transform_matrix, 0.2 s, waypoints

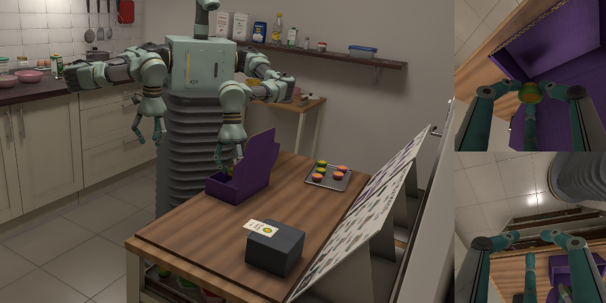R 458 -272 991, 0 0 -100, 0 100 0, 42, tips 0 -29 147, 25 14 147, -25 15 147. L 612 -34 935, 26 2 -96, -54 83 -13, 34, tips 0 25 146, 21 -12 146, -23 -13 146. Base. Camera 1695 -468 1454, -87 33 -37, 32 94 8
right matrix: -1.000 -0.001 0.002 0.458 -0.001 1.000 0.001 -0.272 -0.002 0.001 -1.000 0.991; gripper: 0.042; thumb: 0.000 -0.029 0.147; index: 0.025 0.014 0.147; middle: -0.025 0.015 0.147
left matrix: -0.797 -0.544 0.263 0.612 -0.560 0.828 0.016 -0.034 -0.227 -0.135 -0.965 0.935; gripper: 0.034; thumb: 0.000 0.025 0.146; index: 0.021 -0.012 0.146; middle: -0.023 -0.013 0.146
base: 0.000 0.000 0.000

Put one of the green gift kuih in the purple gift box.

right matrix: -1.000 0.008 0.000 0.459 0.008 1.000 0.001 -0.273 0.000 0.001 -1.000 0.991; thumb: 0.000 -0.028 0.147; middle: -0.025 0.014 0.147
left matrix: -0.795 -0.550 0.255 0.611 -0.565 0.825 0.016 -0.034 -0.219 -0.131 -0.967 0.870; gripper: 0.020; thumb: 0.000 0.022 0.145; index: 0.017 -0.010 0.144; middle: -0.017 -0.010 0.144
base: 0.000 0.001 -0.001
